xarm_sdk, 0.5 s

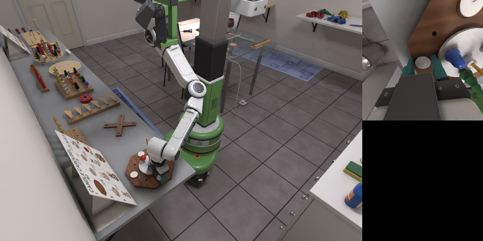R 631 428 794, -1 0 -100, -3 -100 0, 47. Base. Camera 952 977 1718, -48 -58 -66, -78 63 1
arm.set_servo_cartesian([630.7, 428.3, 793.8, 179.8, 0.3, -1.8])
arm.set_gripper_position(421)
base.move(0.0, 0.0, 0.0)

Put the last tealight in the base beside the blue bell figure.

arm.set_servo_cartesian([620.5, 425.5, 834.2, 179.9, -0.5, -1.8])
base.move(0.0, 0.1, 0.0)
